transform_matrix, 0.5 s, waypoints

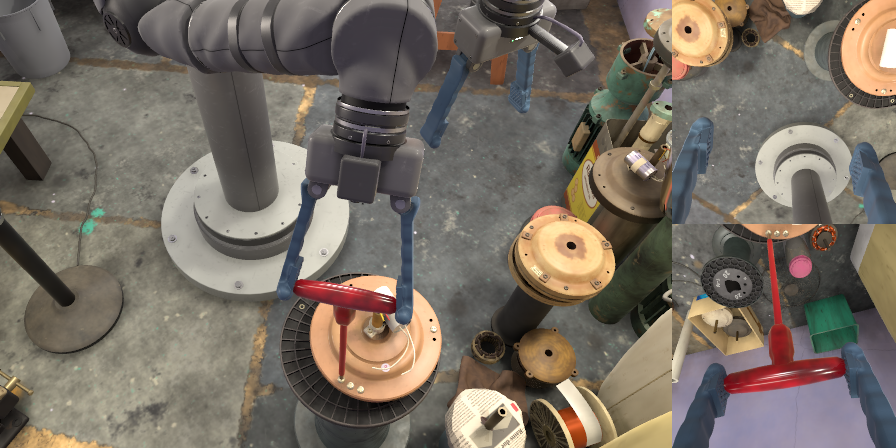R 656 -231 830, 34 -44 -83, 79 62 0, 103. L 562 73 807, 0 0 -100, -23 -97 0, 124. Camera 833 -390 1316, -42 35 -83, 64 77 0
right matrix: -0.513 0.787 0.341 0.656 0.655 0.616 -0.437 -0.231 -0.554 -0.001 -0.832 0.830; gripper: 0.103
left matrix: 0.973 -0.231 0.000 0.562 -0.231 -0.973 0.000 0.073 0.000 0.000 -1.000 0.807; gripper: 0.124

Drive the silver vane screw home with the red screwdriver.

right matrix: -0.572 0.788 0.227 0.656 0.731 0.615 -0.296 -0.231 -0.373 -0.004 -0.928 0.829; gripper: 0.093
left matrix: 0.973 -0.232 0.000 0.562 -0.232 -0.973 0.000 0.073 0.000 0.000 -1.000 0.807
